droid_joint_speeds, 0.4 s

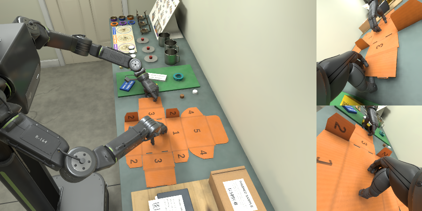R joints 50 26 -69 72 72 -46 -27, 557 -50 14, 1 1 -100, 47 88 1, 55, tips 11 3 104, 17 71 105, 4 71 105, -10 74 102, -24 76 91. L joints 39 42 -57 69 102 -38 -61, 567 209 1, 12 -17 -98, -57 80 -21, 18, tips 13 -18 90, 14 -61 91, 5 -36 63, -8 -34 55, -18 -33 50. Torso joints 832. Base. Camera 493 -759 889, 8 72 -69, 99 -13 -2

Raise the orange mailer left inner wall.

[0.00, 0.00, 0.00, 0.01, 0.00, 0.00, 0.01, 0.34, 0.000, 0.000, 0.000, 0.000, 0.000, 0.000, 0.000, 0.000, 0.000, 0.000, 0.000, 0.000, 0.000, 0.000, 0.000, 0.11, 0.11, -0.09, 0.30, -0.23, 0.02, 0.44, 0.77, 0.000, 0.000, 0.000, 0.000, 0.000, 0.000, 0.000, 0.000, 0.000, 0.000, 0.000, 0.000, 0.000, 0.000, 0.000, 0.000, 0.000, 0.000, 0.000]
